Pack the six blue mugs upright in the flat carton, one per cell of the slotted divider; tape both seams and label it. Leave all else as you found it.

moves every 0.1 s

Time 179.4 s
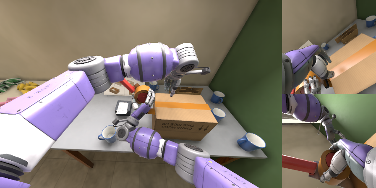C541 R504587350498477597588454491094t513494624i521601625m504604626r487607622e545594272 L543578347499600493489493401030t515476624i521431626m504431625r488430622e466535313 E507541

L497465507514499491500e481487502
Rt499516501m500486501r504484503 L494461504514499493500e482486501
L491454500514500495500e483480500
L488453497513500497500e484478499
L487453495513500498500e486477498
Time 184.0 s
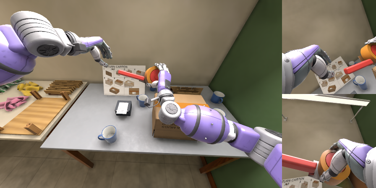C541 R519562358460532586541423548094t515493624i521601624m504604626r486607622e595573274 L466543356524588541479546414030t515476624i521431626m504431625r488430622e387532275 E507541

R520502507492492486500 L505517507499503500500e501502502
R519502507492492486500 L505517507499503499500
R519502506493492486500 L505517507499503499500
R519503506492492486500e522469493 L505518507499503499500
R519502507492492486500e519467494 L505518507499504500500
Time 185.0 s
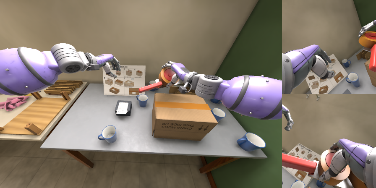C541 R538568364465573559485433573094t515493624i521602624m504604626r487607622e614541268 L471561363530589535470543415030t515476624i521431626m504431625r488430622e390537280 E507541

R517502506492491486500 L504517507499503500500
R518503507492491486500 L505518507499503499500
R516501507493493487500t494516500 L504516506499503499500
R512499504495496491500t494516501i499494501r503484503 L502510504500502500500
R505498501 L501504501
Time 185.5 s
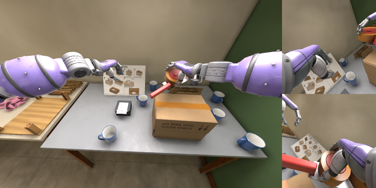C541 R547570367476586545461449577092t515494624i520598625m504603627r487606622e612520270 L473569367532589532466542416030t515476624i521431626m504431625r488430622e392540282 E507541

hold
hold
hold
Rt494516501
B501501501
B502505505
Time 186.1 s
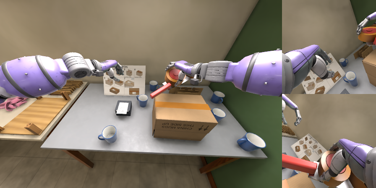C541 R547570367476586545461449577092t515493624i520598625m504602627r487606622e612519270 L474569367532589532466542416030t515476624i521431626m504431625r488430622e392540282 E507541

B504510510
B506516515
Rt494517501 B508521520
B510526525
Ri500495501 B511530529
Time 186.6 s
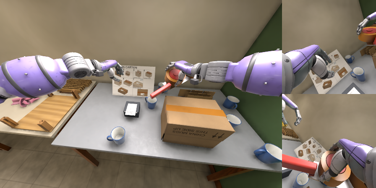C541 R547570367476586544461449577092t515493624i520598625m504602627r487606622e613519268 L474569367532589532466542416030t515476624i521431626m504431625r488430622e394540282 E507541

Rr502485503 B512532531
B513535534
B514537535
B514538536
B514537536
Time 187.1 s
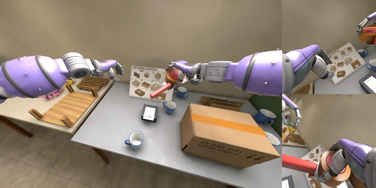C541 R547570367476586544461450577092t515493624i521598625m504602627r487606622e614519267 L474569367532589532466542416030t515476624i521431626m504431625r488430622e395540282 E507541

B514536535
B513535533
B512532531
Ri499496500 B511529528
B509525524
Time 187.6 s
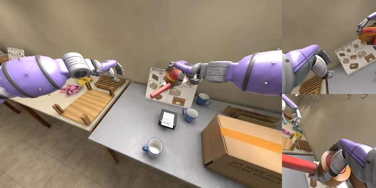C541 R547570367476586544461450577092t515493624i520598625m504602627r487606622e614519268 L474569367532589532466542416030t515476624i521431626m504431625r488430622e394540282 E508541

B507520519
Rt493516501i500496501 B506515515
B504509509
B502504504
hold
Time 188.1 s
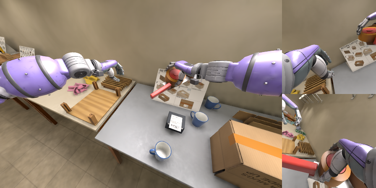C541 R547570367476586544461450577092t514493624i521598625m504602627r487606622e612519270 L474569367532589532466542416030t515476624i521431626m504431625r488430622e393540282 E508541

hold
hold
Rt494517501
Ri500497501
hold
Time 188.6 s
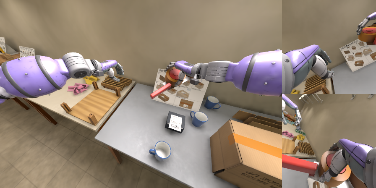C541 R547570367476586544461450577092t514493624i521598625m504602627r487606622e612519270 L474569367532589532466542416030t515476624i521431626m504431625r488430622e392540282 E507541

hold
hold
Rt495517501e502506499
Re504513498
Re505516498
Re504517498
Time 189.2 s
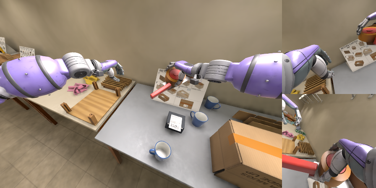C541 R547570367476586544461450577092t514493624i521598626m504602627r487606622e613523269 L474569367532589532466542416030t515476624i521431626m504431625r488430622e392540282 E507541

Re504520498
Re503521497
Re503524498
Re502524498
Re500526498
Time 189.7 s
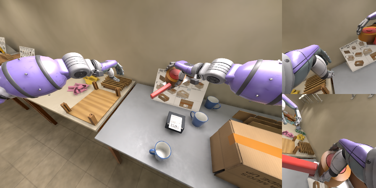C541 R547570367476587544461450577092t514493624i521598626m504602627r487606622e615535268 L474569366532589532466542416030t515476624i521431626m504431625r488430622e392540282 E507541

Re499521498
hold
hold
hold
hold
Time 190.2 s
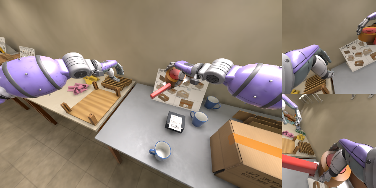C541 R547570367476586544461450577092t514493624i521598626m504602627r487606622e614541268 L474569367532589532466542416030t515476624i521431626m504431625r488430622e392540282 E507541

R493513496495494499500
R486527492490488498500
R484533491488486498500t496516501
R484532492488486498500
R484533491488486497500
